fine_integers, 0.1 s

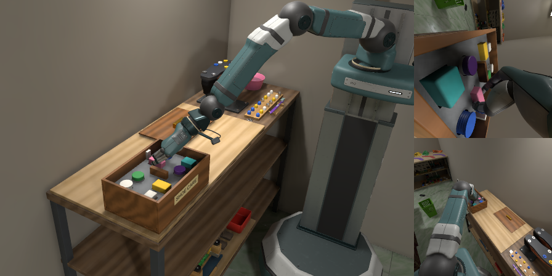R 637 -485 103, 3 -64 -77, 100 1 4, 12, tips 15 27 124, 15 64 125, 7 45 63. Base. Camera 1464 113 774, -77 -40 -50, -48 87 4
63739,-48521,10346,18117,18042,-6155,1196,1510,2730,12398,1508,6394,12547,651,4459,6305,0,0,0

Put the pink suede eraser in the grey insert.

63747,-48526,11332,18106,18053,-6135,1548,1503,2539,12385,1515,6720,12535,647,4469,6310,-16,0,-1
